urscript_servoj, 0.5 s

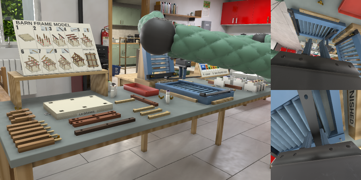R joints 100 22 -101 81 -80 85 -23, 889 -8 93, 0 -1 -100, 99 -16 0, 28. L joints 109 58 -94 102 128 -73 -47, 761 244 280, 1 -59 -81, 100 1 0, 27. Torso joints 538. Base. Camera -177 1186 364, 78 -58 -23, -59 -80 3
servoj([1.7435, 0.3800, -1.7547, 1.4075, -1.4023, 1.4808, -0.4017]) # right
rq_move(191) # right
servoj([1.9037, 1.0144, -1.6492, 1.7818, 2.2256, -1.2821, -0.8134]) # left
rq_move(192) # left
set_torso([0.538])
set_base([0.000, 0.000, 0.0000])

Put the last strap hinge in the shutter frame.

servoj([1.7001, 0.2192, -1.7378, 1.0971, -1.4016, 1.5005, -0.7177]) # right
rq_move(255) # right
servoj([1.9067, 1.0123, -1.6480, 1.7818, 2.2269, -1.2840, -0.8094]) # left
set_torso([0.536])
set_base([0.000, 0.000, -0.0002])
